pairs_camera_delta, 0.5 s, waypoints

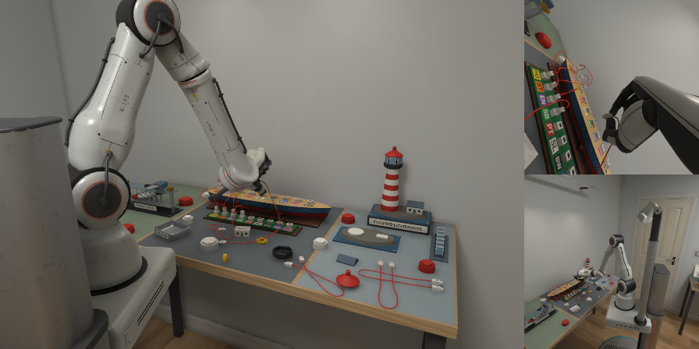R -4 34 1234, 44 48 76, -29 -72 63, 0, tips 25 52 154, 26 80 157, 10 63 90, -15 61 80, -31 59 73. Base. Camera 534, -2 -96 -29

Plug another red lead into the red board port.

position x=-23 y=+35 z=+24 rotation rx=-11.0 ry=-23.2 rz=-29.0 thumb thumb_x=+1 thumb_y=+7 thumb_z=-3 index index_x=+1 index_y=-7 index_z=-3 middle middle_x=+0 middle_y=+0 middle_z=+0 ring ring_x=+0 ring_y=+0 ring_z=+0 little little_x=+1 little_y=+0 little_z=+0 | base forward=+0 left=+0 turn_left=+0.0
